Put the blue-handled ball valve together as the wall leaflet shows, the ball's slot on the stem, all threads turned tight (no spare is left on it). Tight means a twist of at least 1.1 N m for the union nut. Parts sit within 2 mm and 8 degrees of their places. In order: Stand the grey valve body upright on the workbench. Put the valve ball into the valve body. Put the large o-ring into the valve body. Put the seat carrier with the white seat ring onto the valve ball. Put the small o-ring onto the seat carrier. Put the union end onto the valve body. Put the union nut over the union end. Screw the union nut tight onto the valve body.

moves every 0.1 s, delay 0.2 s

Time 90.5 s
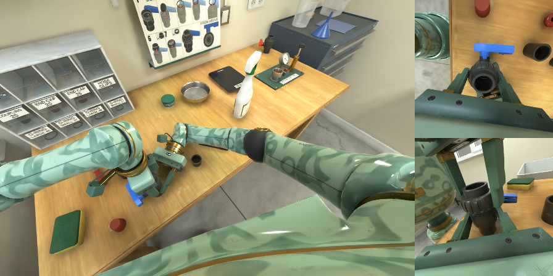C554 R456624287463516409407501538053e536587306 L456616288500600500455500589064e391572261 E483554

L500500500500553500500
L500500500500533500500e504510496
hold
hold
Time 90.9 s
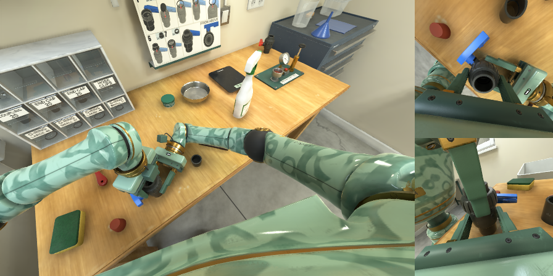C554 R456624287463516409407500538053e536587306 L457616288500600500532500595064e393577258 E483554

hold
L500500500500498500511
L500500500500493500500
L500500499499474500500
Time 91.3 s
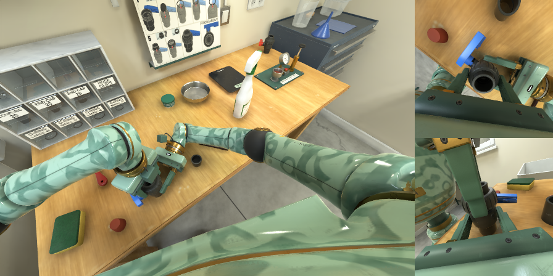C554 R456624287463517409407500538053e536587306 L457616288500600500535500594073e393579258 E483554

L500499499499454500500
L500499499500445500500e495489504
L501499499500444500500
L501499500500444500500
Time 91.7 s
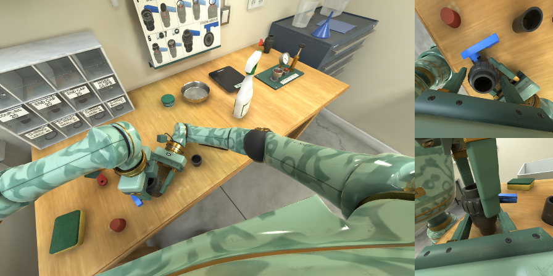C554 R457624287463517409407500538053e536587306 L456616288500600499487501599075e392575259 E483554

L500500500500444500500e496489503
L500500499500444500500
L500499499500444500500
L500499500500444500500e498490504
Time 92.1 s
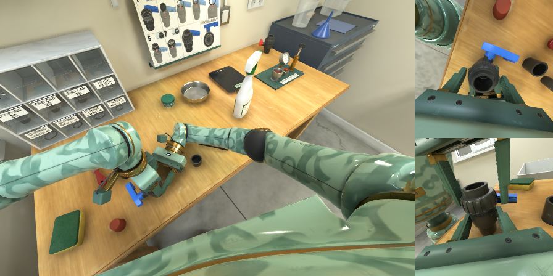C554 R457624287463517409407500538053e536587306 L456616287500600500417500556075e390571261 E483554

L501500500500444500500
L501500500500444500500
L500499500500444500500e499490503
L500499499499444500500
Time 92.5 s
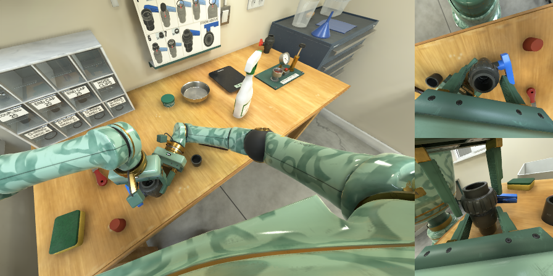C554 R457624287463517409407500538053e536587306 L457616288500600501407501464075e388564263 E483554

L500499499499443500500
L500500500500444500500
L500500500500444500500e500492503
L500499500500444500500
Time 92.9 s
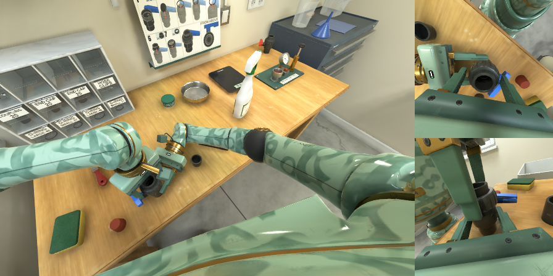C554 R456624287463517409407500538053e536587306 L456616288500600500457500410075e388561264 E483554

L501499499500443500500
L500499499500444500500e500491503
L500499500499444500500
L500500500499444500500
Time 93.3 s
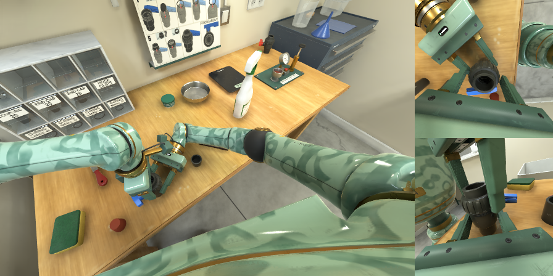C554 R457624287463517409407500538053e536587306 L456616288500600501540501408075e388556265 E483554

L500500500500448500486e501493503
L501499499500469500500
L500499499500496500500
L500499500500525500500
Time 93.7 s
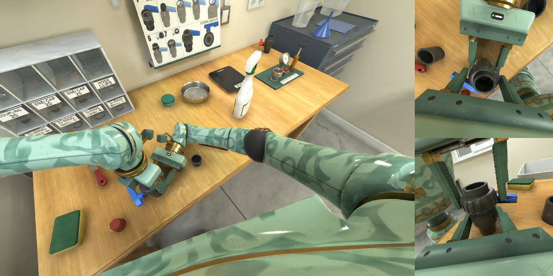C554 R456624287463517409407500538053e536587306 L456616287500600500593500463064e388552267 E483554

L500499500500546500500
L500499500500555500500
L500499500500556500500
L500499500500557500500e500512495
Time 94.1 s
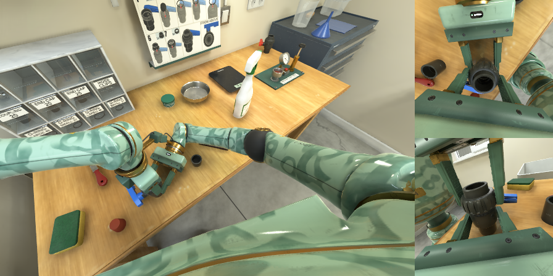C554 R456624287463516409407500538053e536587306 L457616287500600500568500427064e388554266 E483554

L500499500500557500500
L500500499501556500500
L500500499501556500500
L500499500500556500500
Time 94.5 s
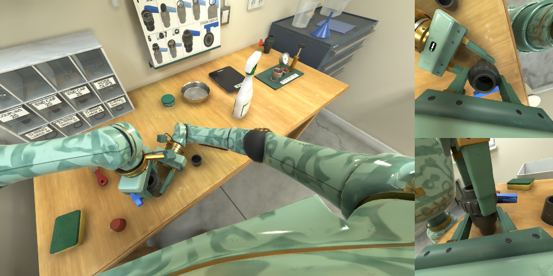C554 R456624287463517409407500538053e536587306 L457617288500600500478500402064e388560264 E483554

L500499500500557500500e501512496
L500499500500557500500
L500499500500556500500
L500499500500556499500
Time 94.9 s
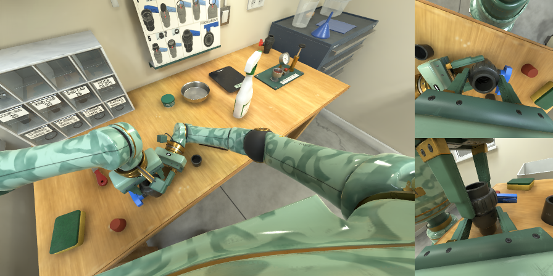C554 R456624287463516409407500538053e536587305 L457617287500600500418500443064e388563263 E483554

L500500500501556499500
L500500500501557500500e502513495
L500500500500556500500
L500500500500556500500
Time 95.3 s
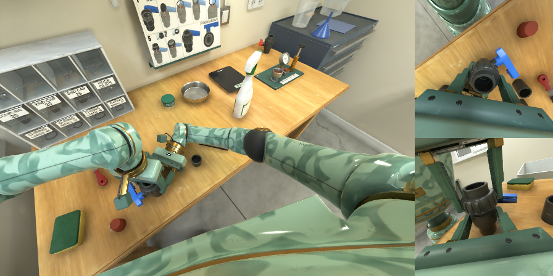C554 R456624287463517409407500538053e536587306 L457617288500600500406500535064e390569262 E483554

L500500500500557499500e503513494
L500500500500557499500
L500500500500556500500
L500500499500556500500e505514495
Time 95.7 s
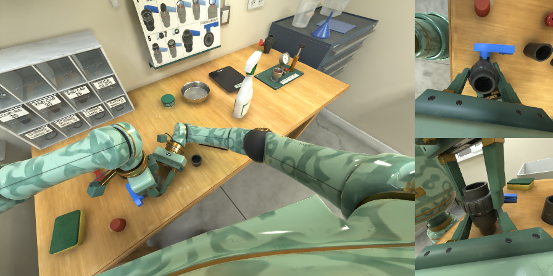C554 R456624287463516409407501538053e536587306 L457617288500600500456500590064e391572260 E483554

L500500499500552500500
L500500500500533500500
hold
hold
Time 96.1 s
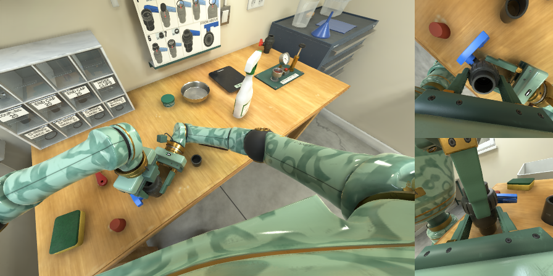C554 R456624287463517409407500538053e536587306 L457617287500600500532500595064e393578258 E483554

hold
L500499500500498500511
L500499500500493500500
L500499500500474500500
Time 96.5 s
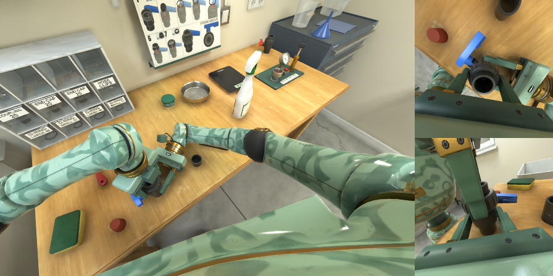C554 R456624287463516409407500538053e536587306 L457617287500600500535500594064e393578258 E483554

L500500499500454500500e496491503
L500500499500445500500
L500500499500444500500
L500499500500444500500e496489504
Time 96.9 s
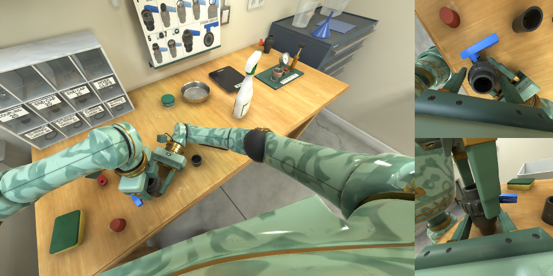C554 R457624287463517409407500538053e536587306 L456617288500600500488500599075e392576259 E483554

L500499500500444500500
L501499499500444500500
L501499499500444500500e497489504
L500499500500444500500
